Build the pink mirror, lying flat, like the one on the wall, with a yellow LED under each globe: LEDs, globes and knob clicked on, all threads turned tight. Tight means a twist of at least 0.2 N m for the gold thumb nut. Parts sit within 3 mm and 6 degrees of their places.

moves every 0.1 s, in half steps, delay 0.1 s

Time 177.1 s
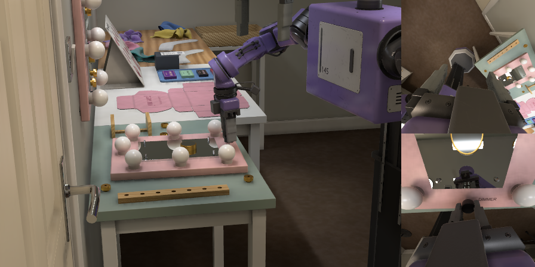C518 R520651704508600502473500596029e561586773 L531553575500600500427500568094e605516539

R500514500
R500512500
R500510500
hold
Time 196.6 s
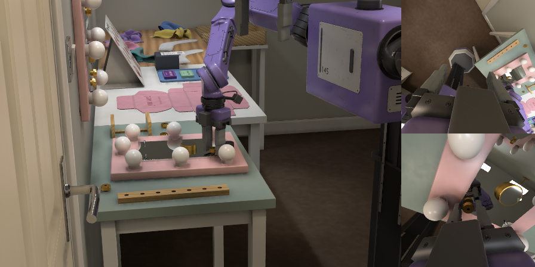C518 R508654687500600500415500553035e530558758 L531553575500600500427500568094e605516539

R500500500500346500500
R500500500500346500500
R500500500499346502500e503510503
R500500500499346502500
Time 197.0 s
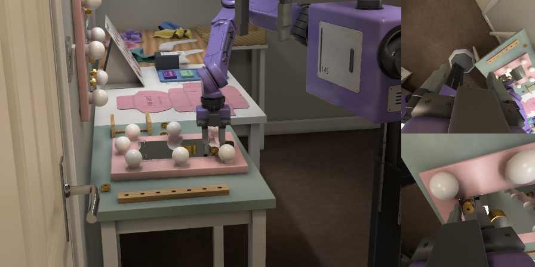C518 R508654687501600500401500483035e530559758 L531553575500600500427500568094e605516539

R500498500499346502500 L500500500
R500498500500346500500e501506502
R500498500500346500500
R500500500500346500500
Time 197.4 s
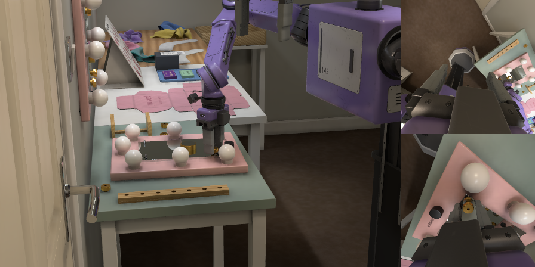C518 R508653687500600500456500410035e530560758 L531553575500600500427500568094e605516539

R500500500500344500500e503506505
R500500500500344500500
R500500500500360500500
R500500500499438502500
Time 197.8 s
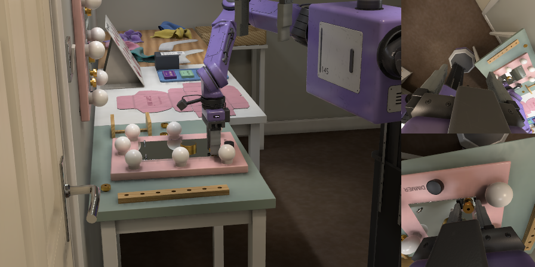C518 R508654687500600500527500404035e530561759 L531553575500600500427500568094e605516539

R500500500499530502465e502504501
R500500500500602500500
R500500500500638500500
R500500500500650500500
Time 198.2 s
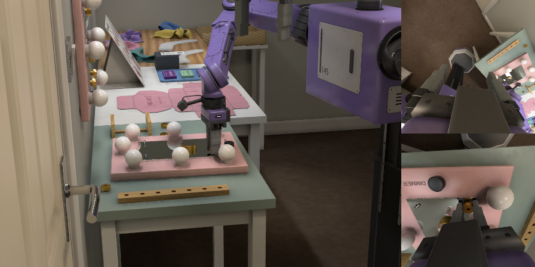C518 R508654687500600500518500402024e530561759 L531553575500600500427500568094e605517539

R500500500500654500500e498494499
R500500500500654500500
R500500500500654500500
R500500500500654500500e499496498
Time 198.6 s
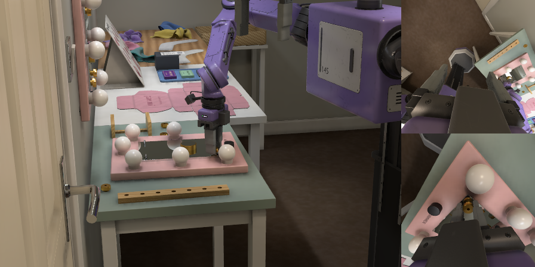C518 R508654687500600500439500420024e530560758 L531553575500600500427500568094e605516539

R500500500500654500500
R500500500500654500500
R500500500500654500500e499498498
R500500500500654500500
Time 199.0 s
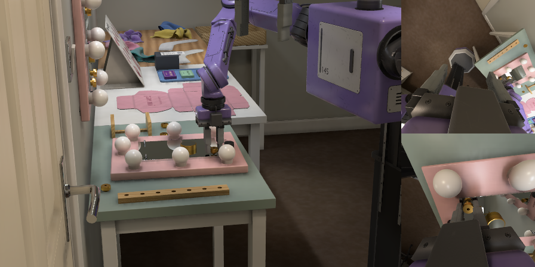C518 R508654687500600500400500491024e530559758 L531553575500600500427500568094e605516539

R500500500500654500500
R500500500500656500500
R500500500500656500500e499494498
R500500500500654500500
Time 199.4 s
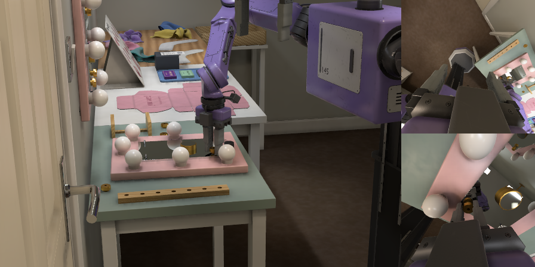C518 R508654687500600500435500576024e529557757 L531553575500600500427500568094e605516539

R500500500500654500500
R500500500500654500500e497492495
R500500500500654500500
R500500500500654500500
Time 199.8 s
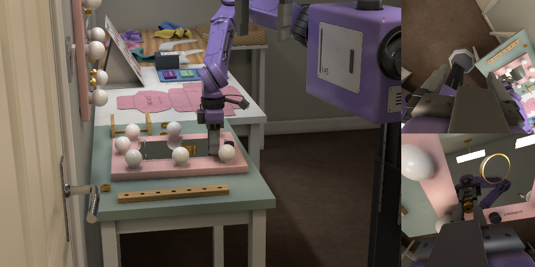C518 R508654687500600500512500599024e529556756 L531553575500600500427500568094e605516539

R500500500500654500500e497490495
R500500500500654500500
R500500500500648500500e497494495
R500500500500608500500
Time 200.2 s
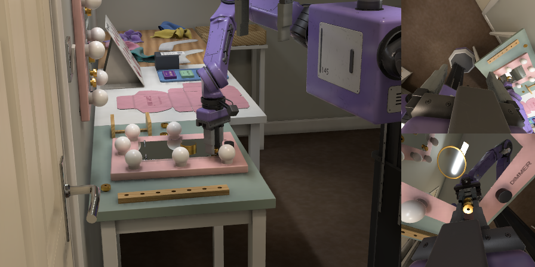C518 R508654687500600500581500558024e528554755 L531553575500600500427500568094e605516539

R500500500500564500500
hold
hold
hold
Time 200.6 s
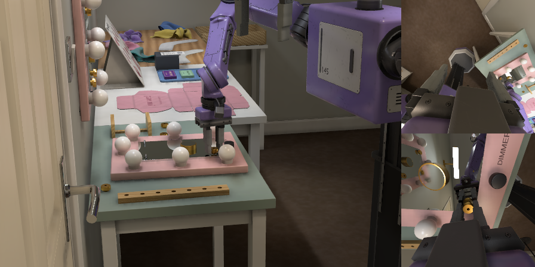C518 R508654687500600500594500534024e528554755 L531553575500600500427500568094e605516539

hold
R500500500500454500511
R500500500500406500500e501508502
R500500500500368500500
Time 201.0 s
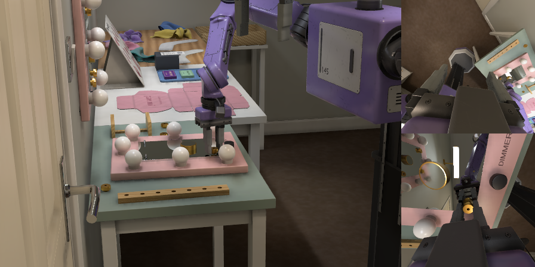C518 R508654687500600500587500550035e528554755 L531553575500600500427500568094e605516539

R500500500500352500500e503514505
R500500500500348500500
R502500501500346500500
R500500500500346500500e504512507
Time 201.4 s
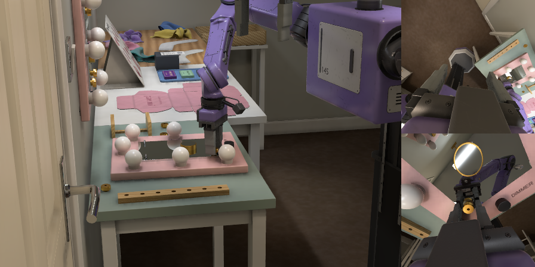C518 R508654687500600500524500597035e529556756 L531553575500600500427500568094e605516539

R500500500500346500500
R500500500500346500500
R500500500500346500500e503510505
R500500500500346500500
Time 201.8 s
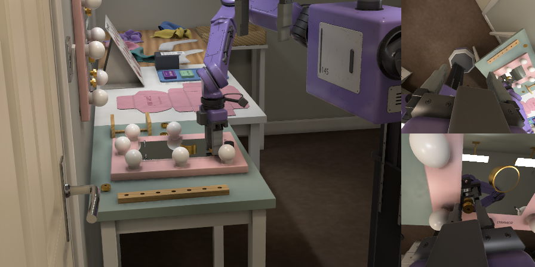C518 R508654687500600500444500583035e529557757 L531553575500600500427500568094e605516539

R500500500500346500500
R500500500500346500500e503510505
R500498500500346500500
R500500500500346500500
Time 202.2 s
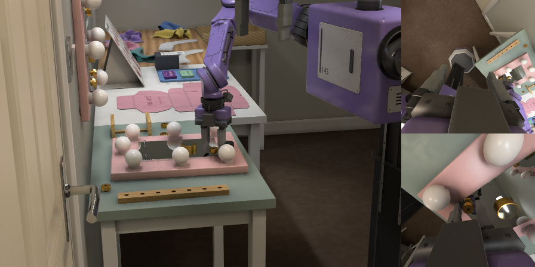C518 R508654687500600500403500524035e529558757 L531553575500600500427500568094e605516539

R500500500499346502500
R500500500499346502500e503510503
R500500500500346500500
R502500501500346500500
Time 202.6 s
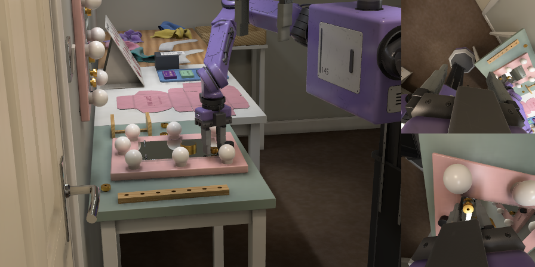C518 R508654687500600500423500436035e530560758 L531553575500600500427500568094e605516539

R500500500500346500500
R500500500500346500500e503508505
R500498500500346500500
R500500500500346500500
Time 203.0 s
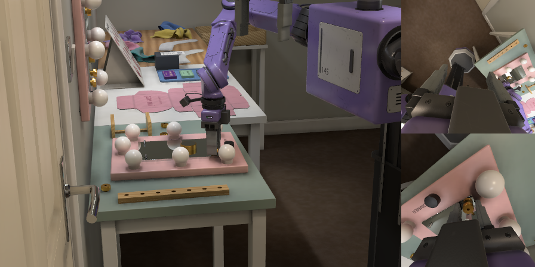C518 R508654687500600500485500401035e530560758 L531553575500600500427500568094e605516539

R500500500500360500500
R500500500500438500500
R500500500500528500465e503502505
R500500500500602500500
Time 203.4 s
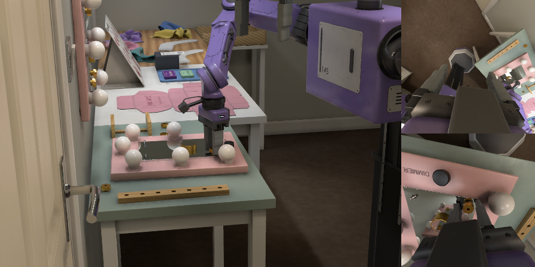C518 R508654687500600500541500409030e530561758 L531553575500600500427500568094e605516539

R500500500500638500500
R500500500500650500500
R500500500500652500500e500496500
R500500500500654500500
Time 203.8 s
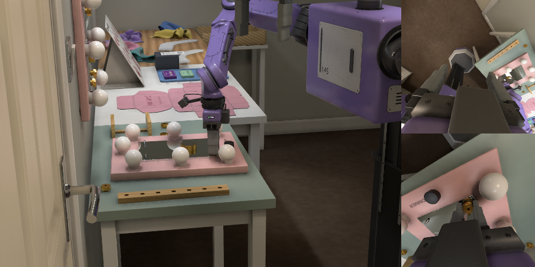C518 R508654687500600500477500403024e530560758 L531553575500600500427500568094e605516539

R500500500500654500500
R500500500500654500500e499496498
R500500500500654500500
R500500500500654500500
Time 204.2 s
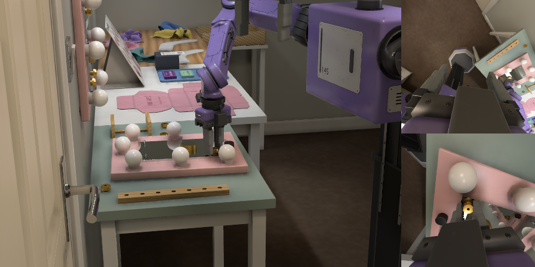C518 R508654687500600500408500461024e530560758 L531553575500600500427500568094e605516539

R500500500500654500500e499494498
R500500500500654500500
R500500500500654500500
R500500500500656500500e497496495
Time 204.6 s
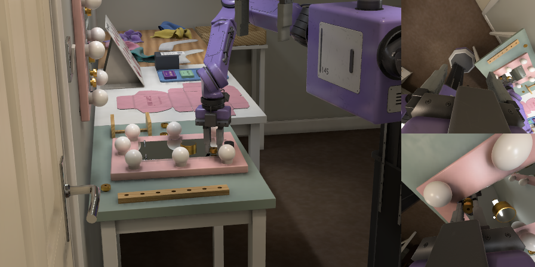C518 R508654687500600500409500542024e530558758 L531553575500600500427500568094e605516539

R500500500500656500500
R500500500500656500500
R500500500500654500500e496492493
R500500500500654500500
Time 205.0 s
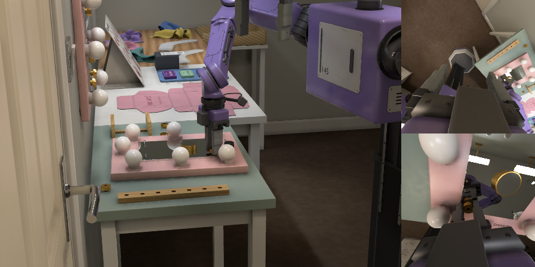C518 R508654687500600500471500596024e529557757 L531553575500600500427500568094e605516539

R500500500500654500500e497494495
R500500500500654500500
R500500500500654500500e496492493
R500500500500654500500
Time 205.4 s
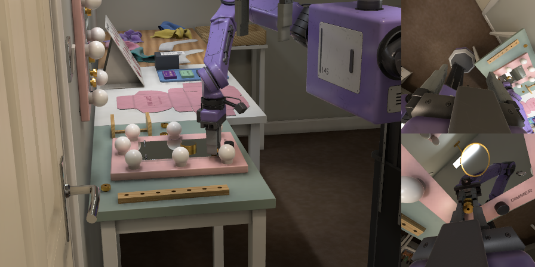C518 R508654687500600500542500591024e529556756 L531553575500600500427500568094e605516539

R500500500500646500500e496492493
R500500500500608500500
R500500500500564500500
hold
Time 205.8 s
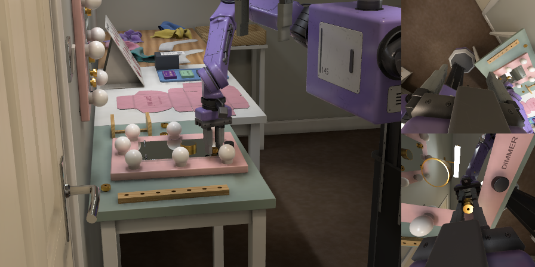C518 R508654687500600500593500537024e528554755 L531553575500600500427500568094e605516539

hold
hold
hold
R500500500500454500511
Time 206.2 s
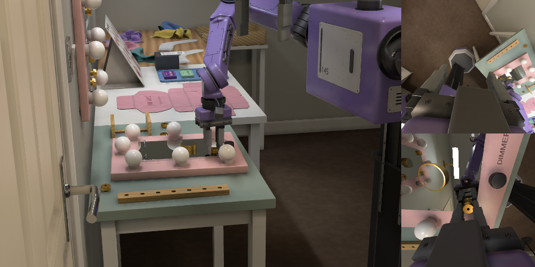C518 R508654687500600500594500534024e528554755 L531553575500600500427500568094e605516539

R500500500500406500500e503510505
R500500500500368500500
R500500500500352500500
R502500501500348500500e504512507
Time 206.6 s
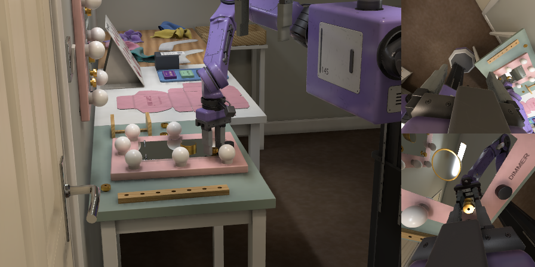C518 R508654687500600500569500573035e528555756 L531553575500600500427500568094e605516539

R502500501500346500500
R500500500500346500500e504514507
R500500500500346500500
R500500500500346500500
